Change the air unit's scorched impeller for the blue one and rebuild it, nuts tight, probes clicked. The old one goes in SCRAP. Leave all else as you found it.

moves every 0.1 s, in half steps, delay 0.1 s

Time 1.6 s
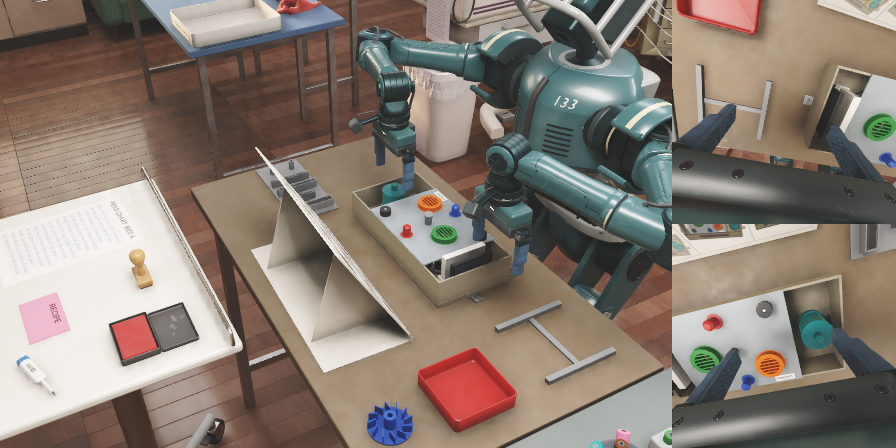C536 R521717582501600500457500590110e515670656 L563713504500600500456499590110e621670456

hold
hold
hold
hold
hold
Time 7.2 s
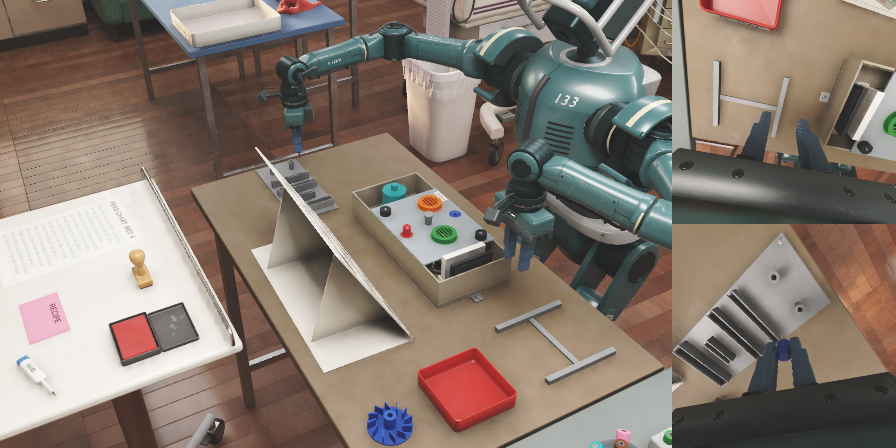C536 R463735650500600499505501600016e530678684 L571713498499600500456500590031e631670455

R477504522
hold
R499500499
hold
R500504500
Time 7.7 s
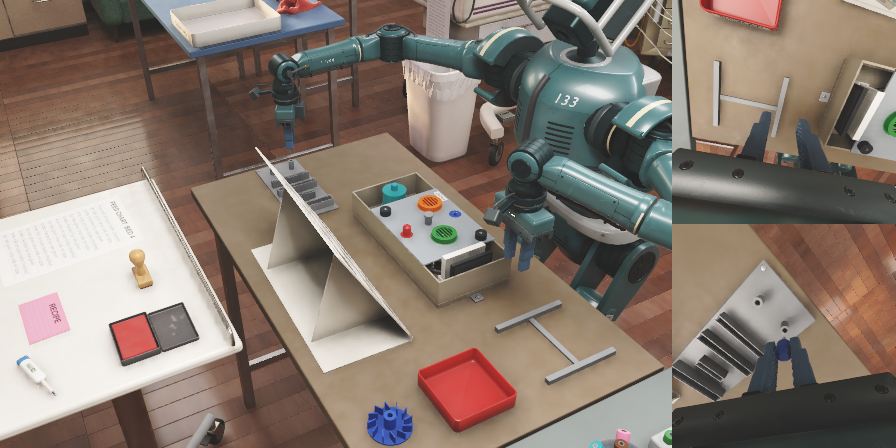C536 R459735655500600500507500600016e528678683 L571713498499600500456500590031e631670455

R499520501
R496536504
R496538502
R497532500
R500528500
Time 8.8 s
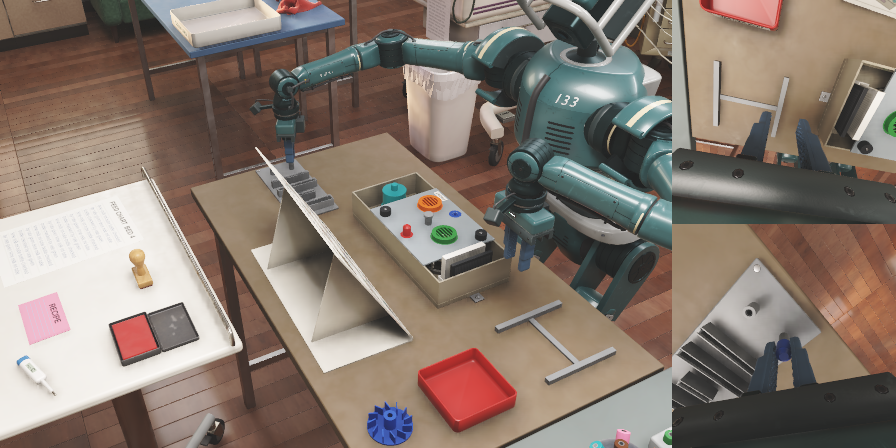C536 R458746656500600500507500600016e528682681 L571713498499600500456500590031e631670455

hold
hold
hold
hold
R500488500
R500468500
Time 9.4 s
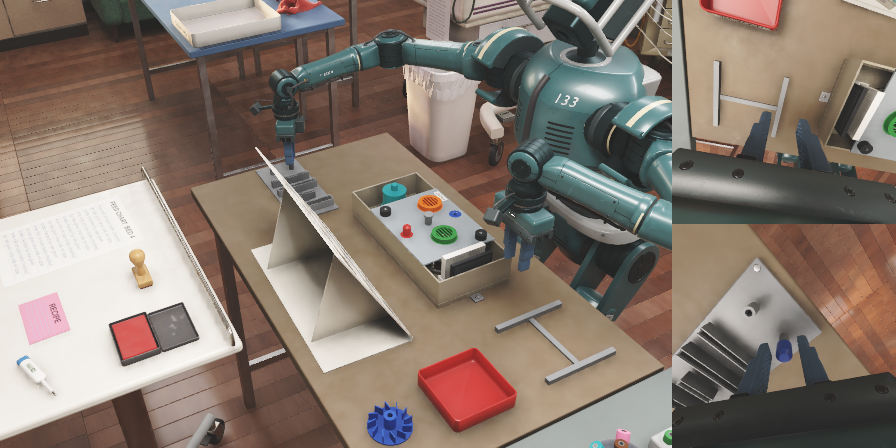C536 R458746656500600500507500600032e528682681 L571713498499600500456500590031e631670455

R503448494
R511438485
R524442465
R541458440
R557474419
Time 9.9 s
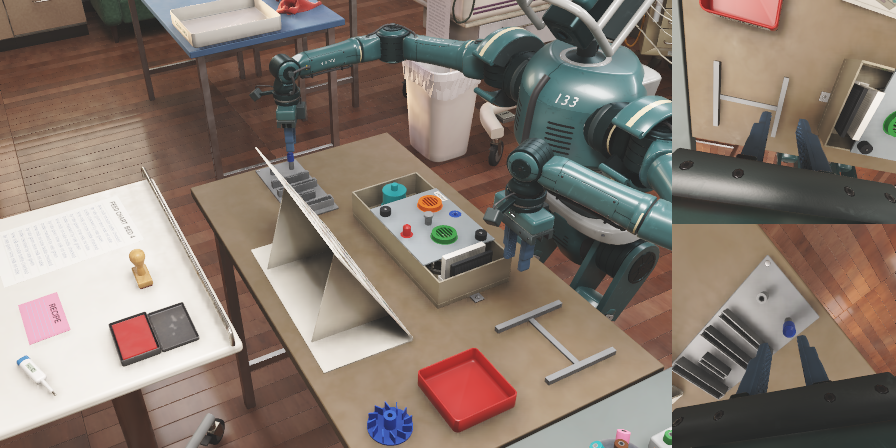C536 R460734652500600499507501600032e529678683 L571713498499600500456500590031e631670455

R563484406
R567490402500500500500
R569494397
R570494399e483494480
R570494399
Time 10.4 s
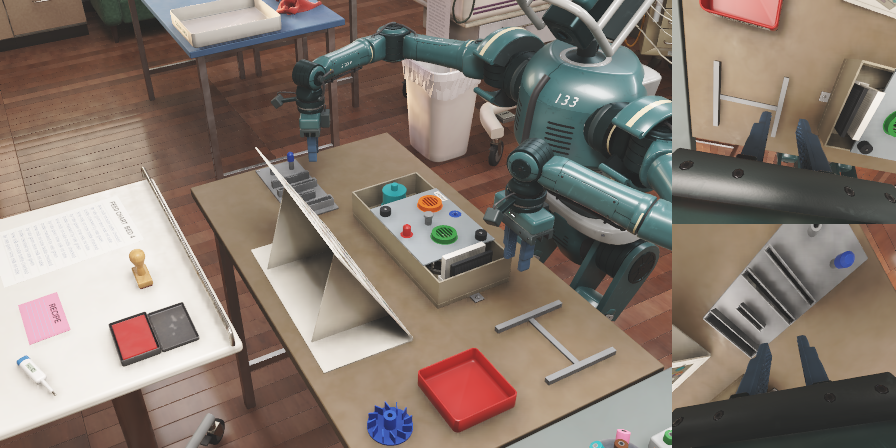C536 R477729628499600500507500600032e528678682 L571713498499600500456500590031e631670455

R570492399
R569492397
R569492400
R569492400
R569492400
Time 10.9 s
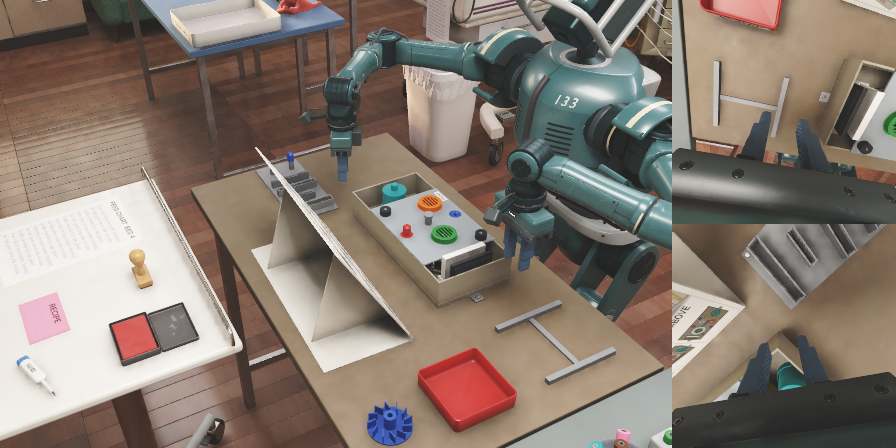C536 R495727600500600500507500600032e520678671 L571713498499600500456500590031e631671455

R569492397
R569492397
R569492400
R569492400e485490400
R569492400
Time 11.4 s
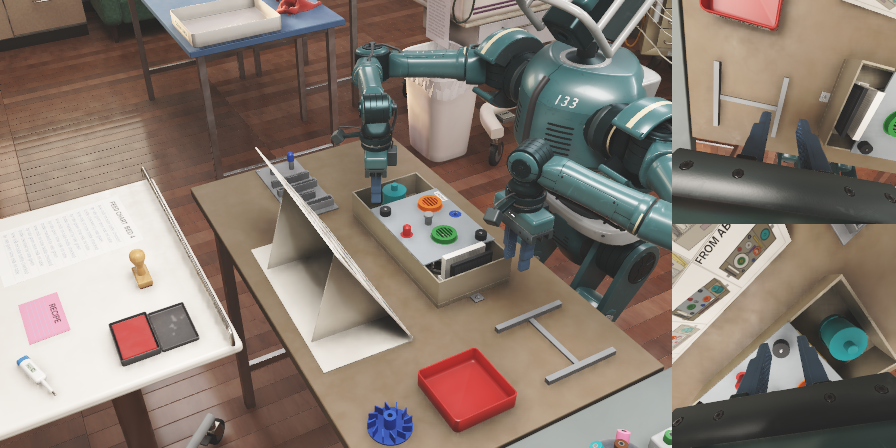C536 R513725574500600500507500600032e513678648 L571713498499600500456500590031e631671455

R558494415
R545496435
R526496462
R512498484
hold
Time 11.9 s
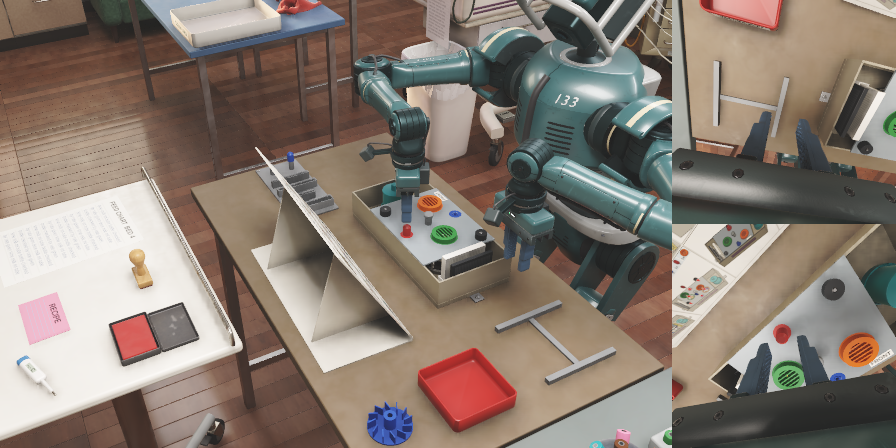C536 R526724554500600500507500600032e512676627 L571713498499600500456500590031e631670455

hold
R497524500
R497546500
R499556501501500501500
R500548500
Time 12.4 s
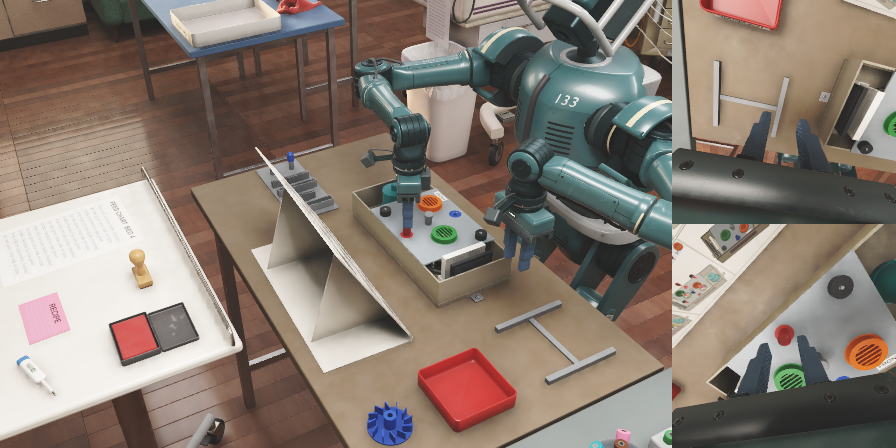C536 R526728553500600500507500600032e512679627 L571713498499600500456500590031e631670455

R501530499
hold
hold
R500498500500500500468
hold
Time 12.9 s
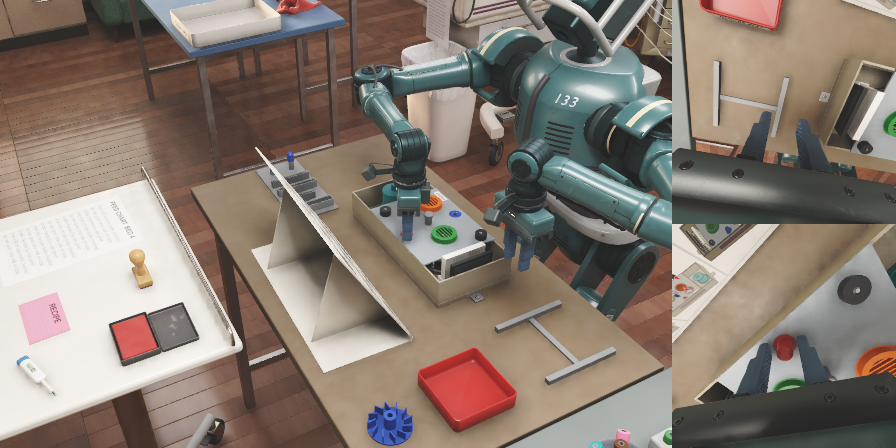C536 R526735553500600500507500600032e512682626 L571713498499600500456500590031e631670455

hold
R500500500
hold
hold
R500486500
R500472500
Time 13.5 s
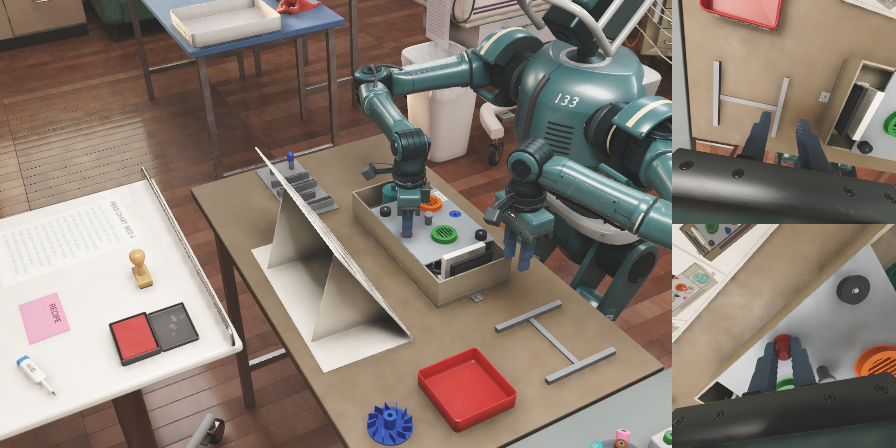C536 R526735553500600500507500600016e512682627 L571713498499600500456500590031e631670455

R500458500
R500448500499504501500
R496450504499520501500
R487458515500540500500
R466466537500566500500
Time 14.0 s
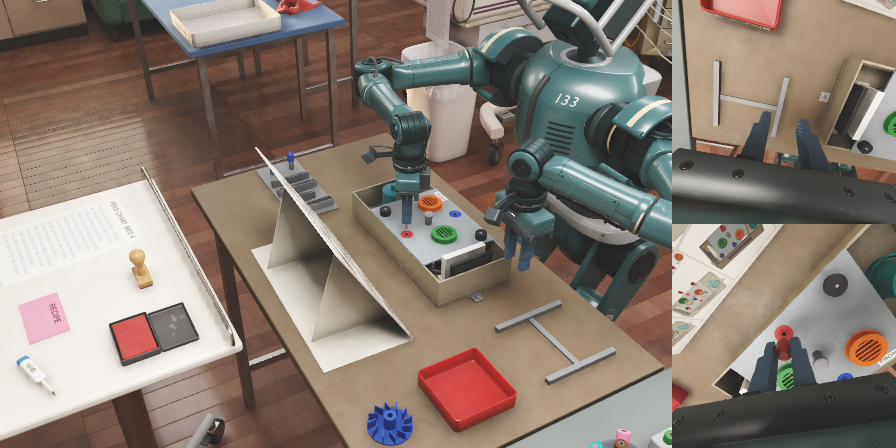C536 R526725554499600500516501599016e512677627 L571713498499600500456500590031e631670455

R446480562500586500500
R430498583501596499500
R421510593500596500500
R417516598500598500500
R418516596500598500500
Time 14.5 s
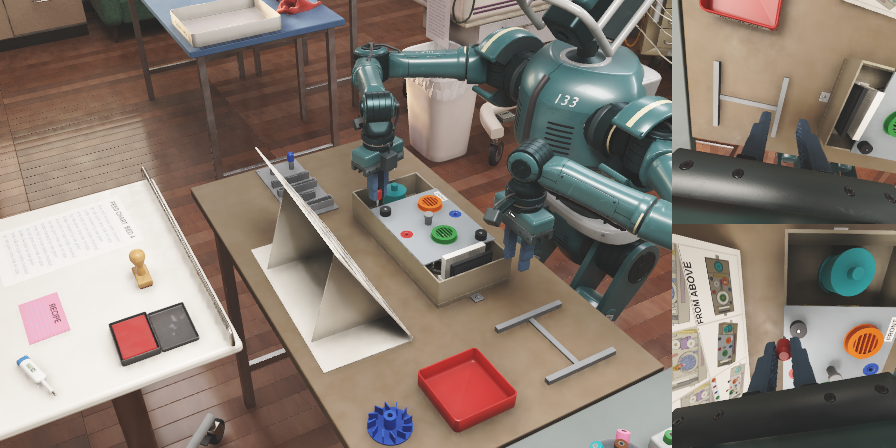C536 R509722573499600500583501557016e512676645 L571713498499600500456500590031e631670455

R418516596500596500500
R418518596501596501500
R418518596501596501500e523500561
R417516598500596500500e523494556
R418516596500596500500
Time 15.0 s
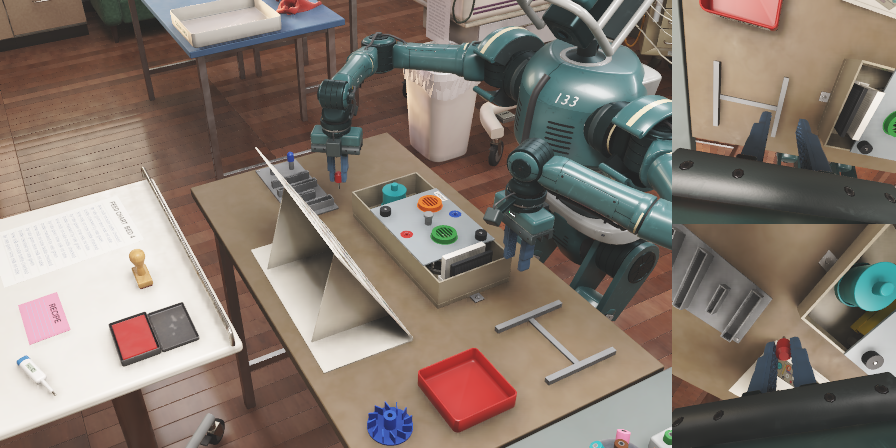C536 R488727599500600501596500471016e518678665 L571713498499600500456500590031e631670455

R418516596500596500500
R417516595501596501500
R417516595501596501500
R418516596501596501500
R418516596501596501500
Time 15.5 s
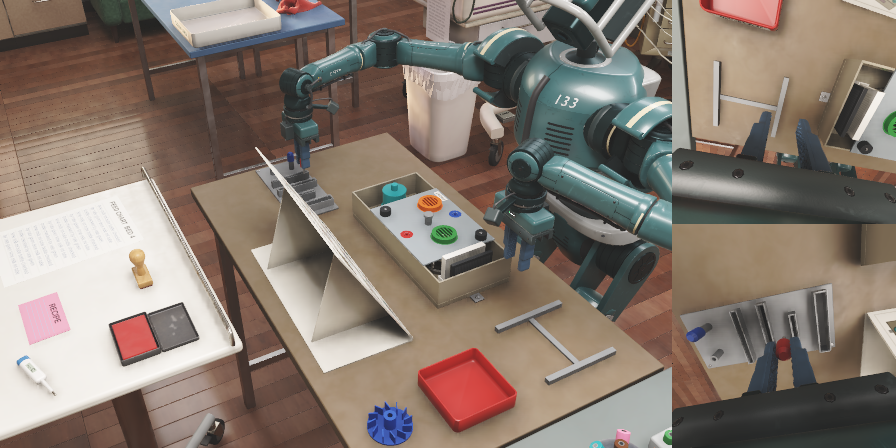C536 R466731625501600500538500407016e522678674 L571713498499600500456500590031e631671455

R418516593501594501500
R422516589501592501500
R438514571501576501500 L500500500
R457510547501554501500
R477504522500530503500
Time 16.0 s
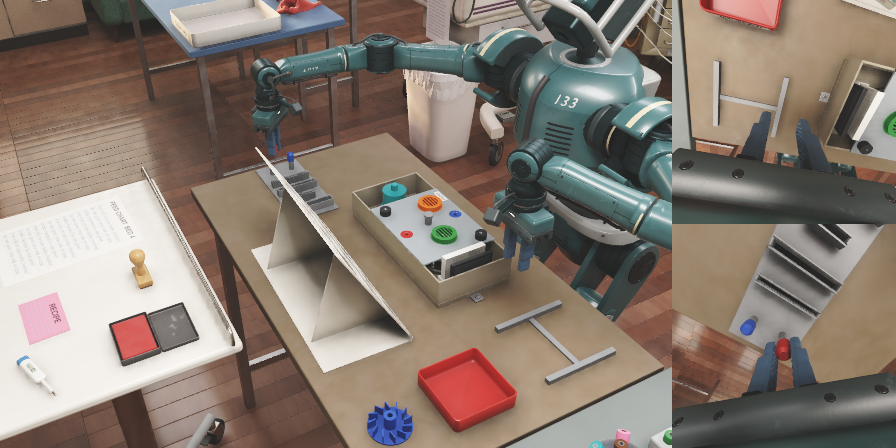C536 R448735648501600500461501408016e520679669 L571713498499600500456500590031e631671455

R492500506
R499500501500500500500
R499500499
R500500497
hold
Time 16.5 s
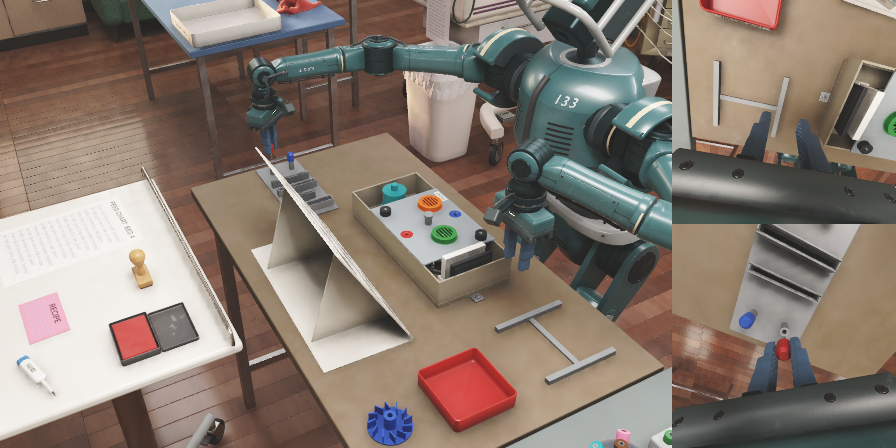C536 R446735650501600500453501412016e518680666 L571713498499600500456500590031e631671455

hold
hold
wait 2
R501520501
R500538500
R500542500
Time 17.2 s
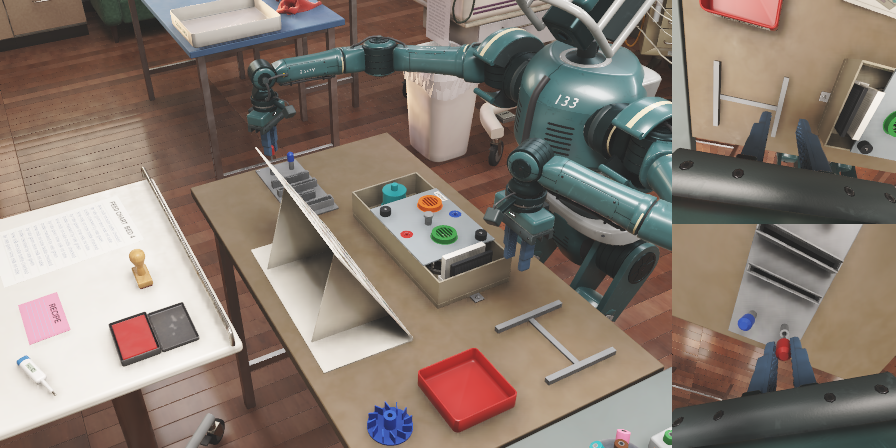C536 R446738650501600500453501412016e519680666 L571713498499600500456500590031e631671455

R500532500
R503528500
R503526500500500500500
R503516500
hold
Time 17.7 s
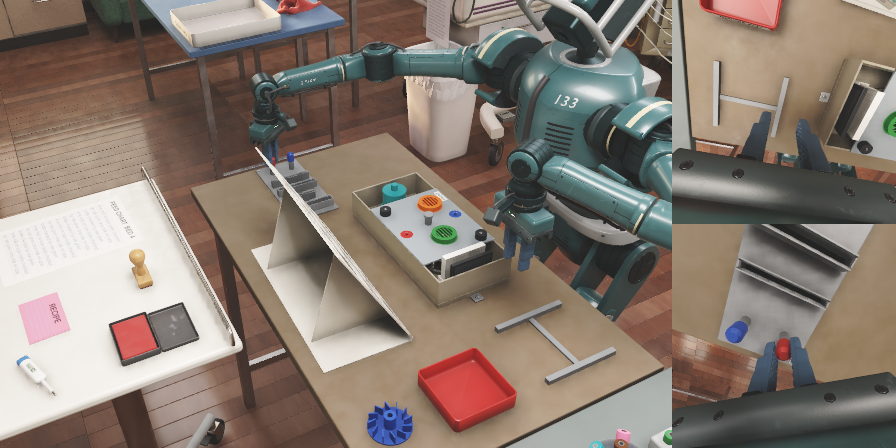C536 R446746650500600500453500412016e519684666 L571713498499600500456500590031e631671455

R503502500
hold
R500500500500500500500
hold
hold
hold
R500500500500500500516
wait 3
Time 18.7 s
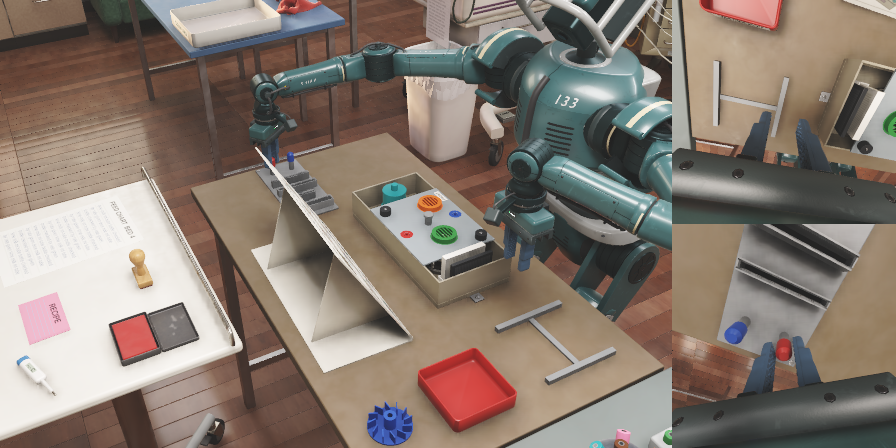C536 R446746650500600500453500412027e519684666 L571713498499600500456500590031e631671455

R500498500 L500500503
R501482501 L498504523500516500500
R503462500 L495510547500538500500
R511444491500504500500 L491518578500566500500
R520436478501508499500 L487522604500588500500
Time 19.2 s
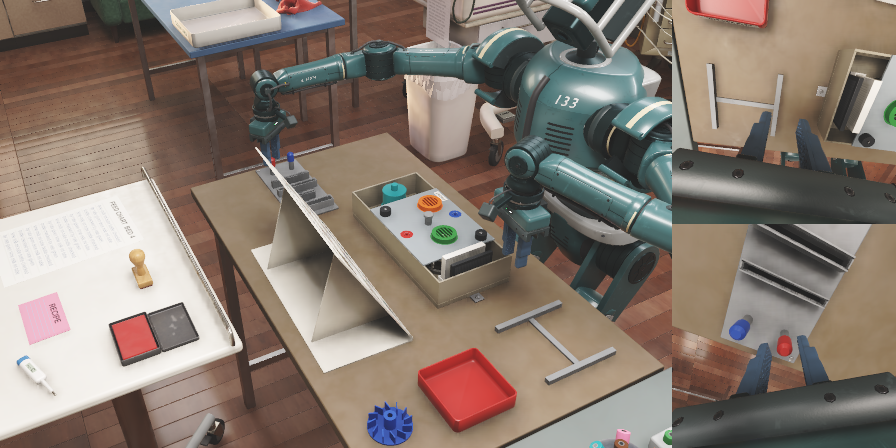C536 R446742650500600500453500412032e519682667 L571714503499600500468500595031e628671455

R542446457501514499500 L486524617501598499500e390502532
R563464433499518499500 L487526618501600499500
R579478418499520499500 L487524615500600500500
R585486409500522500500 L487524612501598501500
R589492405500522500500 L490520594503584500500
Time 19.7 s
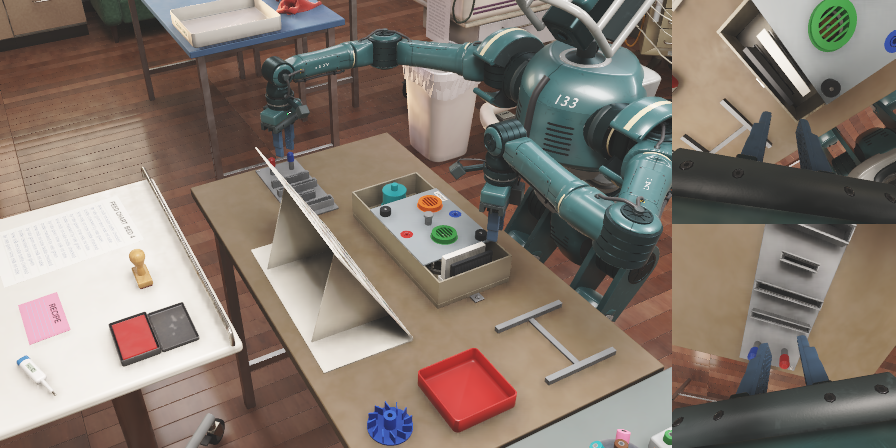C536 R459730636500600500442500418032e523679675 L567720532500600500552500585031e599672465

R589492405499522499500 L492514568501562499500
R590490404500522497500 L496508537500536500500
R590490404500520497500
R589490405499520499500e481494467 L500500500
R590490404499522499500 Le503492497
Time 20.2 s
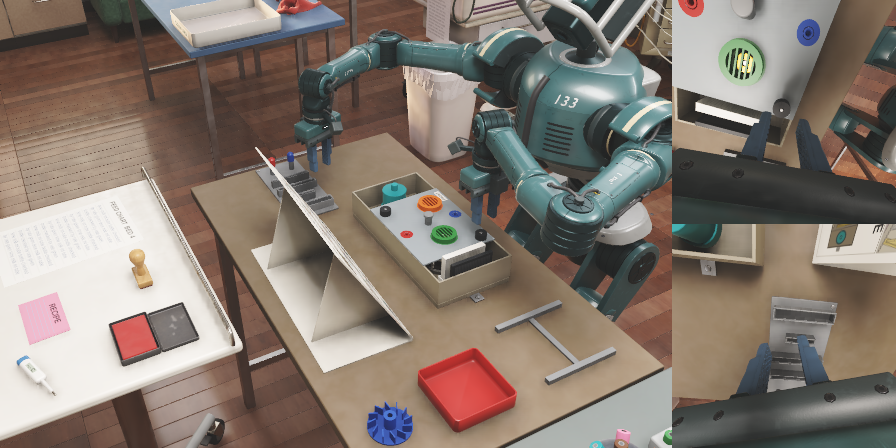C536 R482727611500600501427500431032e522679673 L566723548500600500586500551031e585675476

R589490405499522499500
R587490406499522499500
R587490406500522500500
R586490408500522500500
R570492426499518499500
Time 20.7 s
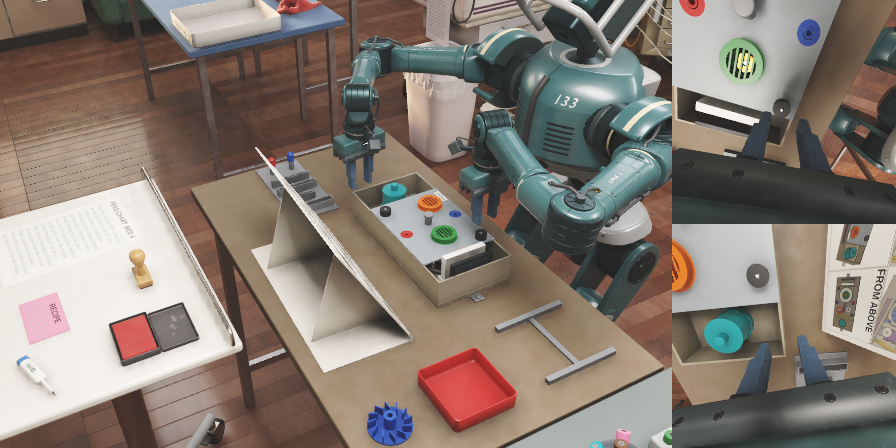C536 R505724586500600500415500447032e516678659 L566723548500600500586500551031e585674476

R552494445499514499500
R527498470
R509500490
hold
R500500500
